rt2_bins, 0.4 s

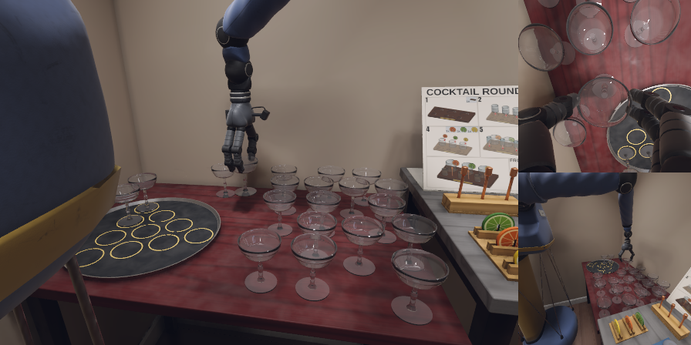R 850 -77 168, 1 0 -100, -98 21 -1, 80, tips 0 -53 177, 15 49 178, -15 49 178. Camera -13 -315 446, 92 20 -34, 20 -98 -3

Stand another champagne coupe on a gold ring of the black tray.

0 105 193 128 128 129 152 146 128 128 128 128 128 128 128 128 128
